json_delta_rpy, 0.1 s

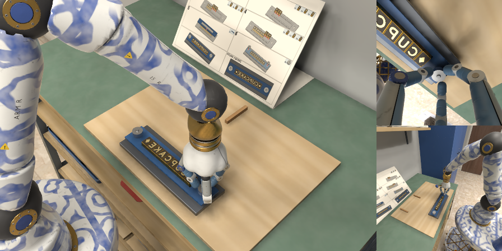R 411 -73 58, 0 0 -100, 43 -90 0, 26, tips 0 -21 145, 19 6 145, -16 16 146. Base. Camera 103 -476 778, 39 58 -72, 82 -58 -2

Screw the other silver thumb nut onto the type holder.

{"arm": {"position": {"x": 0.3, "y": -0.1, "z": -0.9}, "rotation": {"roll": -0.1, "pitch": -0.1, "yaw": 12.1}, "grip": 0.16, "thumb": {"thumb_x": 0.0, "thumb_y": 0.3, "thumb_z": -0.9}}}
